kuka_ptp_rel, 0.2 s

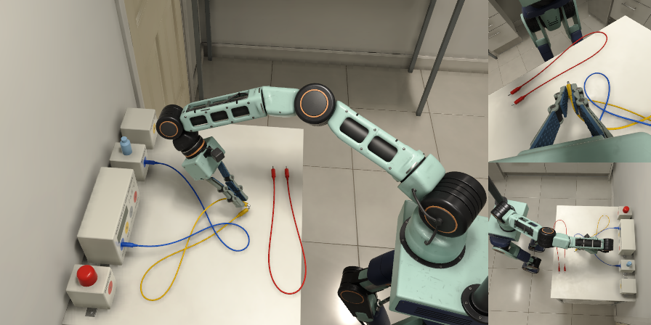R joints -154 -73 -129 53 -36 109 23, 515 -44 77, -63 9 -77, 14 99 0, 10. Torso joints 361. Base. Camera 295 728 1184, 17 -62 -77, -96 -27 1

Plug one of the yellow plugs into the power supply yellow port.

PTP_REL {A1 1.57, A2 -0.93, A3 -1.73, A4 -4.42, A5 5.25, A6 -0.44, A7 5.62}
GRIP(0.0)
